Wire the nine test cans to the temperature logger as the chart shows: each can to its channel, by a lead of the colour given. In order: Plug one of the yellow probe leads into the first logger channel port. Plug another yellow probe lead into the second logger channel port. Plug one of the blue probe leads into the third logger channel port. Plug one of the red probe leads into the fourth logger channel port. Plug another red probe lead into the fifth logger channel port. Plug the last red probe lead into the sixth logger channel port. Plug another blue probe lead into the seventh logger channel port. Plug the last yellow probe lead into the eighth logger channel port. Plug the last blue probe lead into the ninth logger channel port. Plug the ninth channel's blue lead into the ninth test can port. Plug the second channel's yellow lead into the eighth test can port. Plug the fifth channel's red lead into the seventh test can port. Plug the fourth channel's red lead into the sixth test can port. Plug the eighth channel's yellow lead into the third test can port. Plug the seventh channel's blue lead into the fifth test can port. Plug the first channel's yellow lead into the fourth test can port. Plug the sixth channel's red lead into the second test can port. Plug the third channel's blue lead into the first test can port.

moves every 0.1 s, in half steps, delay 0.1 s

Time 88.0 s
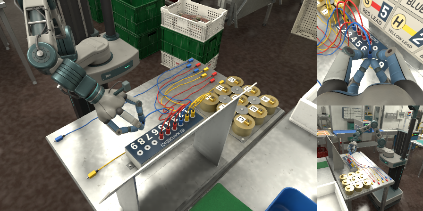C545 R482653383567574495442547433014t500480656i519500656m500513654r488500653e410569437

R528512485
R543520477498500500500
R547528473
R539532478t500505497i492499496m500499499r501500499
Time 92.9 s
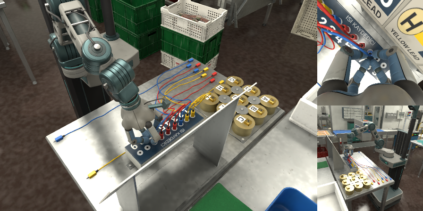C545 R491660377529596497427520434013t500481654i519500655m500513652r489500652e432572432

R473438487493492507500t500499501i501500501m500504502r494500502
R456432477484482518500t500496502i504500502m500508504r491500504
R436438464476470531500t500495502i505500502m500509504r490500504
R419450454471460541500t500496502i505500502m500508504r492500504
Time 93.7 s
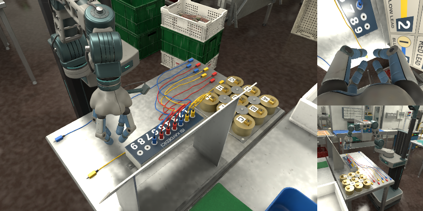C545 R462643361490596472468471410029t500476657i525500657m500524658r476500657e433568439

R415546456484460565500m500501500
R428564463489464561500
R449576474492472547500
R468578484494482532500e527534473
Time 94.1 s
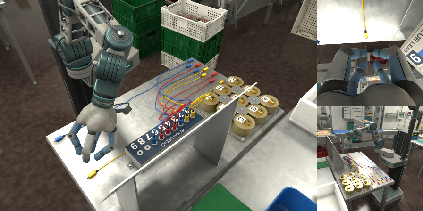C545 R446655353463584459506458409030t500475658i525500657m500525658r476500657e441572434

R483566492496492518500
R492550497
R500528500
hold
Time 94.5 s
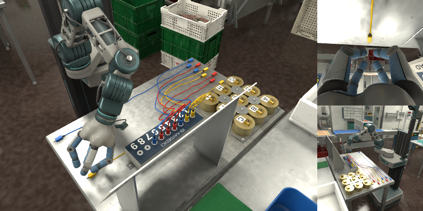C545 R444665352459580456512458410030t500475658i525500657m500525658r476500657e444577430

hold
hold
R502518502
R504534504
R505540507
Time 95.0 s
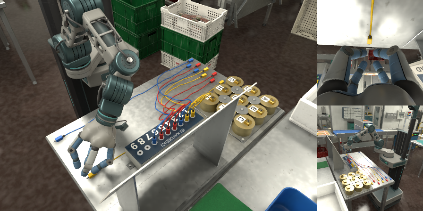C545 R444668352459580456512457410030t500475658i525500657m500525658r476500657e445578430

R505536507
R504530504
R502524502
R502516500
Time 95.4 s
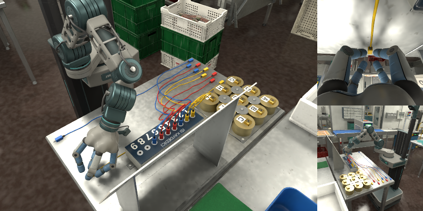C545 R445675353459580456512457410030t500475658i525500657m500525658r476500657e447580428

R500510500t500506500i494500500m500494500r505500501
R500510500502500500500t500511501i489500501m500488500r511500501
Rt500507501i493500501r511500500
Rt500502498i495500497m500495497r505500497
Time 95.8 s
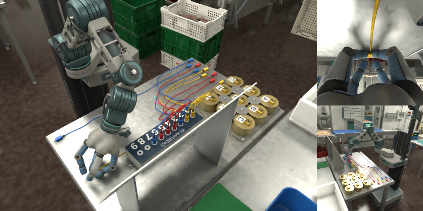C545 R446676353459580456512457410017t500482659i519500658m500518658r482500658e448581428

Rt500507493i487500491m500491492r509500492
Rt500512491i480500487m500486489r514500489
Ri481500489
Rt500511494i482500490m500491494r509500494
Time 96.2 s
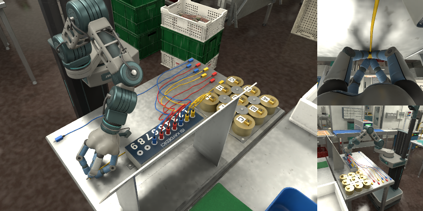C545 R445676353459580457512458410009t500482656i518500656m500510652r490500652e448581428

R498504500
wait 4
R498502500
R498498500
R498490500
R500478500t500509496i486500492m500494497r505500497
R502462500t500504498i492500496m500501500r499500500
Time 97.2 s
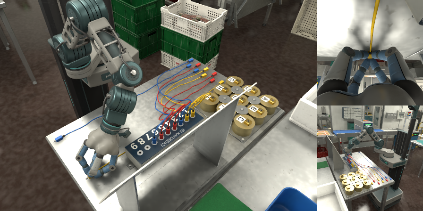C545 R445675353458580457512458410009t500482656i518500656m500510652r490500652e447580428

R502446500500502498500t500503499i494500497m500503501r497500501
R500432504500508480500
R499422506499514460500i492500496m500499500
R499418510503520444500t500506497i490500495m500497499r503500499
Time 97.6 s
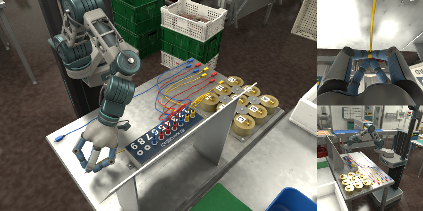C545 R446663354465584458505457410013t500481656i519500656m500513653r487500653e438572434

R506420515505524436500t500508496i488500493m500494497r505500497
R516428520512526433500t500509495i486500492m500493496r507500496
R523436525516526433500t500510495i484499491m500492495r508500495e410484530
R533448530520528434500t500511495i482499491m500491495r509500495
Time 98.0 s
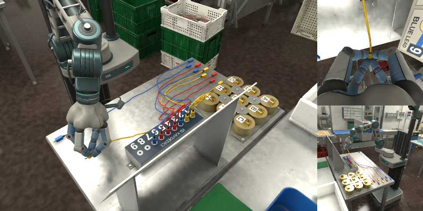C545 R449648357498594465471466410009t500481655i519500655m500510652r489500652e419566443

R540460537526528435500
R549476542530526435500
R555490547533526437500
R560508551539524440500
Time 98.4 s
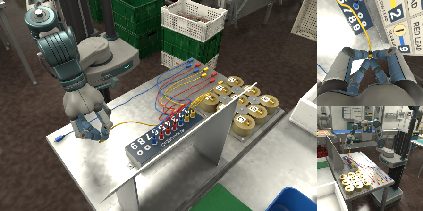C545 R459640365535591478445501416008t500482656i518500656m500509652r490500651e409566443

R566524554543522443500
R559542547538516454500
R546552538528512467500
R529552524516506482500
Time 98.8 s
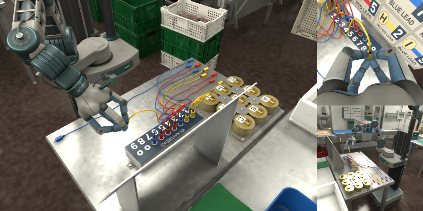C545 R472646376562578493441541430008t500482656i518500656m500509652r490500651e407569437

R515544512
R505526505t500509496i485499492m500495497r505500497
R502510502500500498500t500504499i492499497m500501501r499500501
Rt500503499i494499498m500503502r497500502
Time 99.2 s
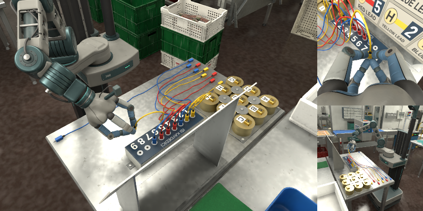C545 R476653378566575495442547433009t500481656i518500656m500510652r489500652e408570434

Ri494499497
R502500498i493499497m500501500
R515504492i493499497
R530510485
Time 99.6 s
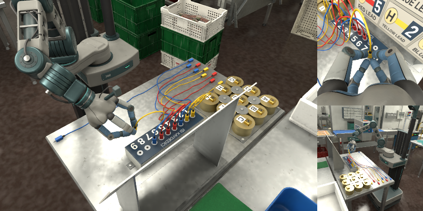C545 R476653378567574495442548434012t500481656i519500656m500512653r487500653e409571433

R543520479500500502500
R547526473
R539532478
R524532487
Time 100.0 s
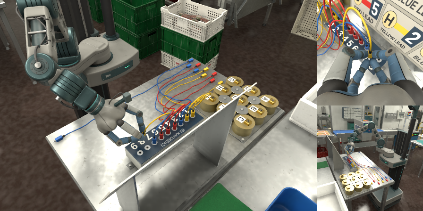C545 R485658373566575496442547433012t500481656i519500656m500512653r487500653e415574427

R511524495i493499497
R504516498i493499497
R500512500i493499497
R500508500i493499497
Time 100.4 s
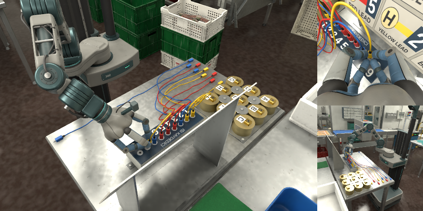C545 R487663372566575496442547433012t500481656i519500656m500512653r487500653e417576425

Ri493499497
R500504502500500504500i493499497
R496504502500500516500t500506498i491499496m500498499r502500499
R494502501501500528500t500507496i488499494m500496497r505500497e518494514
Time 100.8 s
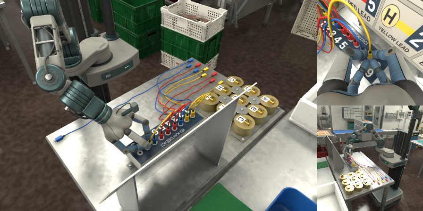C545 R487663372565576495441546433012t500481656i519500656m500512653r487500653e418575425

R496500502504500537500t500509496i486499493m500494497r507500497
R496500502503500541500t500510495i484499492m500492496r508500496
R502500500503500543500t500510495i482499490m500491495r509500495
R504502500503500541500t500511495i481499490m500491495
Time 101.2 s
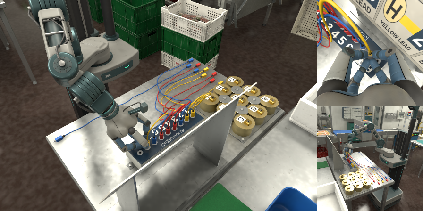C545 R485663372544590497432531434009t500482656i519500656m500510652r489500652e425574428

R502504500503502527500i482499490
Ri482499490
hold
hold
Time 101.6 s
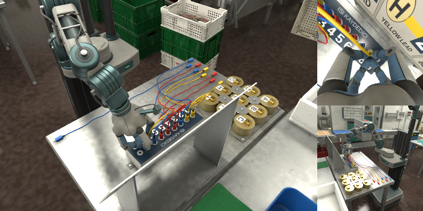C545 R485663372530595498427521435008t500482656i518500656m500509652r490500652e429574428

hold
Ri482499490
Rt500512494i480499489m500490494r511500494
R498508500t500519488i470499480m500480485r521500485
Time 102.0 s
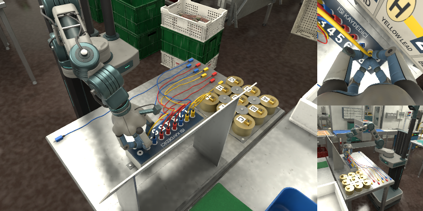C545 R485663372530595497427521435008t500482656i518500656m500509652r490500652e429574428

R498512500t500520488i469499479m500479485r522500484
R498516500i469499478
R498520502i469499479
R500522502
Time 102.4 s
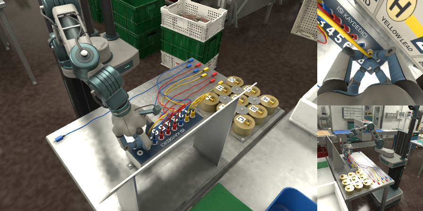C545 R485664372531595497428521434006t500483655i518500655m500508651r491500651e430574428

R500524502
hold
hold
R498512502t500512494i480499489m500487492r513500491
R498508502t500502499i496500499m500498499r502500499
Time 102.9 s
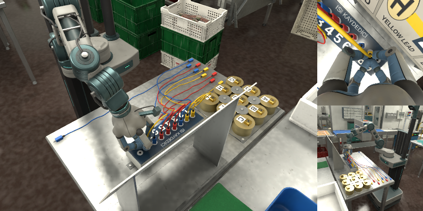C545 R485665372531595497427521435007t500483655i518500655m500508651r491500652e430574428

Rt500498500i502500500m500502500r498500500
R500506500t500498500m500502500r498500500
hold
hold
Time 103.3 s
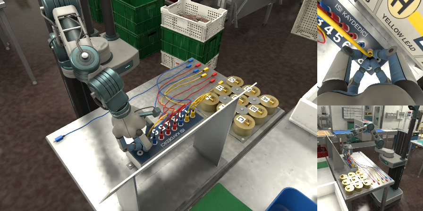C545 R485665372530595498427521435013t500480655i521500656m500511652r487500652e430574428

R502500500
hold
R502498500
R500494500t500501499
R500484500
R500472502i499500499
